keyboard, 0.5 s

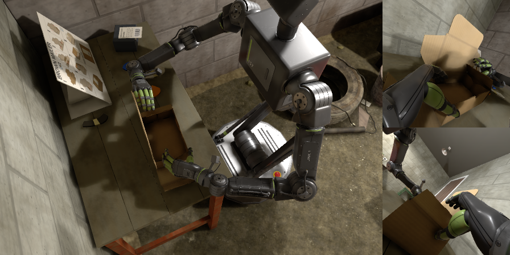R -200 1084 697, 17 47 -87, 31 -86 -40, 82, tips 15 0 125, 21 98 127, 4 96 125, -12 95 122, -27 95 107. L -86 1120 521, -31 40 86, 94 26 21, 83, tips 15 11 124, 21 -87 126, 5 -87 125, -7 -90 121, -29 -88 109. Base. Camera 1995, -2 87 49, 100 2 0

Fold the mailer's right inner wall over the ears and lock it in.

R> x7 thumb 0 2 -1 index 0 -2 0 middle 0 -2 0 ring 0 -2 0 little -1 -3 1 L> x2
